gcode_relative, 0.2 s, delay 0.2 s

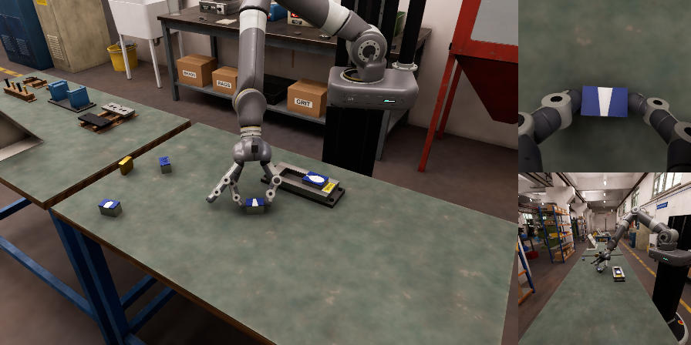R 563 -282 40, 59 16 -79, 26 -96 0, 47, tips 0 -37 176, 30 122 160, 0 34 179, -30 124 157. Camera 1383 -95 708, -81 -17 -56, -19 98 -2

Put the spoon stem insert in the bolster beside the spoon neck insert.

G91 G1 X0.0 Y0.4 Z4.2 A0.0 B0.0 C0.0 S28.6
M100 (thumb) 0.0 14.5 -5.0
M100 (index) 0.0 -7.6 6.1
M100 (middle) 0.0 -21.8 -9.7
M100 (ring) 0.0 -5.0 3.6
